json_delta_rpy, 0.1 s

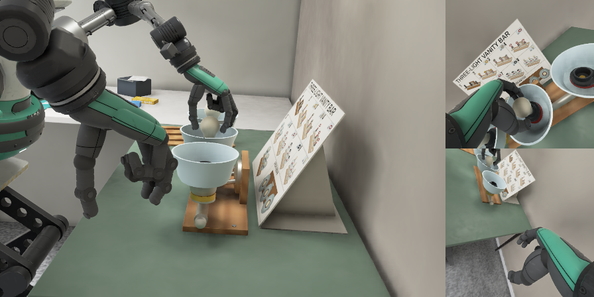R 424 -441 232, 1 -1 -100, 74 67 0, 62, tips 14 8 124, 23 85 125, 6 85 126, -10 40 66, -22 39 60. L 502 120 174, -1 -1 -100, -100 5 1, 49, tips 15 -15 125, 24 -78 126, 6 -79 125, -10 -41 64, -22 -40 58. Base. Camera 534 -945 457, 0 95 -30, 100 2 6

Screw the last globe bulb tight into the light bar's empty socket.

{"left": {"ring": {"ring_x": 0.0, "ring_y": -0.1, "ring_z": 1.9}}}
